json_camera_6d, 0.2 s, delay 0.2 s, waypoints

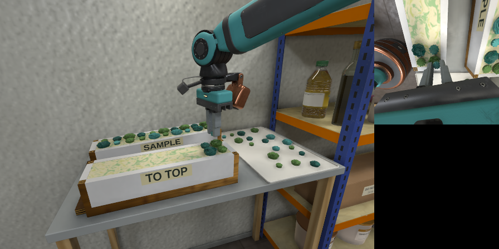R 78 18 534, 6 94 33, -44 -27 86, 17. Camera 334, -5 -94 -33
{"arm": {"position": [0.078, 0.018, 0.534], "rotation": [-0.896, 0.198, -0.398, -0.440, -0.274, 0.855], "gripper": 0.017}}

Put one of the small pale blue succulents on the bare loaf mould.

{"arm": {"position": [0.029, 0.048, 0.484], "rotation": [-0.916, 0.175, -0.360, -0.396, -0.275, 0.876], "gripper": 0.015}}
